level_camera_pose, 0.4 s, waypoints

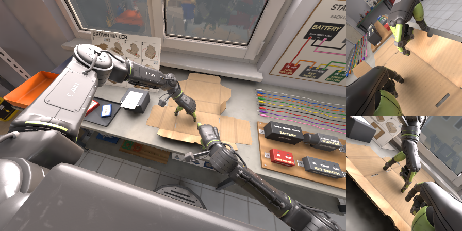R 126 563 281, -2 95 30, -9 -30 95, 41, tips 15 8 117, 15 85 118, 6 44 75, -10 40 67, -22 39 60. L 71 579 406, 3 100 1, -92 2 39, 66, tips 18 11 123, 16 -96 126, 6 -44 74, -10 -40 66, -22 -39 60. Base. Head 16 54. Camera 594, 0 81 58, 100 0 0
R532641320498595530491470595041t500500500i500500500m500500500r500500500l500500500 L518645351503600501408502539066t500500500i500500500m500500500r500500500l500500500 B500500500 E500500

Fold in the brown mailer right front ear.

R533635324502595532503468595041t500501500r500501500 L517648350501600500409501541063t499497501i504500500r500500501
